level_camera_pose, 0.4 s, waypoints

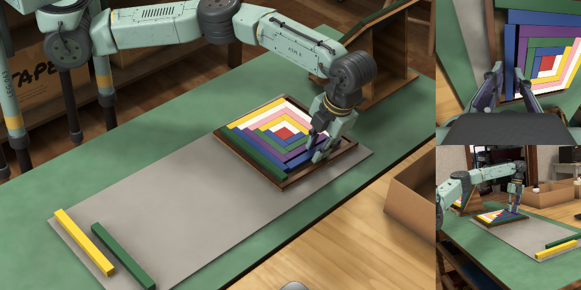R 221 923 1049, -16 97 20, -60 -26 76, 22. Base. Camera 1769, 0 66 75, 100 0 0
R555731512484597520440474576022 B500500500

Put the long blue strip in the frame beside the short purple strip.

R555731513484597520440474576032
